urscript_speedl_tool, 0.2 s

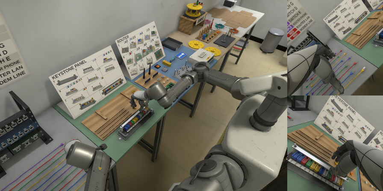R 2 887 782, -2 100 0, -78 -2 63, 27, tips 15 29 134, 26 72 135, 7 72 135, -11 44 71. L -235 803 407, 1 100 0, 62 0 -78, 104, tips 9 10 133, 25 -112 135, 6 -113 135, -11 -113 131. Base. Camera 995, 3 71 71, 100 -5 0

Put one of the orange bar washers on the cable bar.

speedl(in_tool([-0.207, 0.071, 0.025, 0.00, 0.00, 0.00]), a=5) # right
rq_move(188) # right
set_thumb([0.000, 0.000, 0.000]) # right
set_index([0.000, 0.000, 0.000]) # right
set_middle([0.000, 0.000, 0.000]) # right
set_ring([0.000, 0.000, 0.000]) # right
speedl(in_tool([0.002, 0.000, -0.001, 0.00, 0.00, 0.00]), a=5) # left
rq_move(0) # left
set_thumb([0.000, 0.000, 0.000]) # left
set_index([0.000, 0.000, 0.000]) # left
set_middle([0.000, 0.000, 0.000]) # left
set_ring([0.000, 0.000, 0.000]) # left
set_base([0.000, 0.000, 0.00])
